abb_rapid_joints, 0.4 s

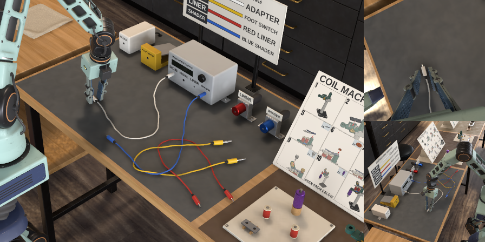R joints -34 34 -28 119 53 37 -114, 455 147 24, 5 26 -97, 98 -19 0, 26. Torso joints 371. Base. Camera -510 -1113 1175, 58 53 -62, 70 -72 5
MoveAbsJ [-33.8,33.7,-27.9,119.0,53.3,37.4,-113.8], vmax, fine, tool0;
g_MoveTo 25.6;
Set_torso [370.7];
Set_base [0.0,0.0,0.0];

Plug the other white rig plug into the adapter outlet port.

MoveAbsJ [-33.6,33.8,-27.5,119.3,53.7,36.9,-114.3], vmax, fine, tool0;
g_MoveTo 14.7;
